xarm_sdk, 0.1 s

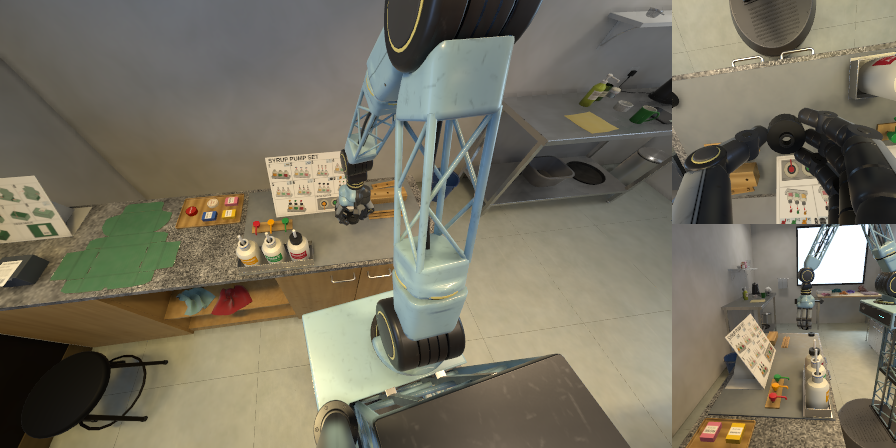R 528 -28 220, -1 -3 -100, 31 95 -3, 46, tips 0 -33 176, 30 27 177, 0 37 178, -30 27 177. Base. Camera 10 184 940, 56 -15 -81, -26 -97 0
arm.set_servo_cartesian([528.4, -27.9, 220.3, -178.0, 0.2, 161.7])
arm.set_gripper_position(259)
arm.move_thumb(0.0, -33.1, 175.6)
arm.move_index(30.3, 26.9, 176.8)
arm.move_middle(0.0, 36.6, 178.2)
arm.move_ring(-30.3, 26.8, 177.0)
base.move(0.0, 0.0, 0.0)

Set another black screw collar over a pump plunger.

arm.set_servo_cartesian([527.4, 29.5, 234.2, -178.1, -0.7, 181.7])
arm.set_gripper_position(176)
arm.move_thumb(0.0, -25.7, 173.9)
arm.move_index(30.3, 27.3, 176.9)
arm.move_middle(0.0, 24.7, 176.1)
arm.move_ring(-30.3, 26.6, 177.0)
base.move(0.1, 0.0, 0.0)
